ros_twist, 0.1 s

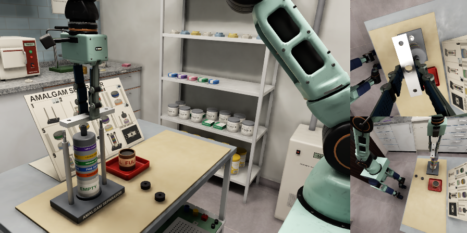R 577 206 290, 0 1 -100, 100 7 0, 29. Base. Camera 25 579 502, 57 -75 -33, -79 -61 4

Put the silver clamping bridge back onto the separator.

twist: {linear: {x: 0.041, y: 0.009, z: -0.055}, angular: {x: -0.02, y: 0.00, z: -0.09}}
gripper: {position: 0.020}
cmd_vel: {linear: {x: 0.000, y: 0.000}, angular: {z: 0.00}}
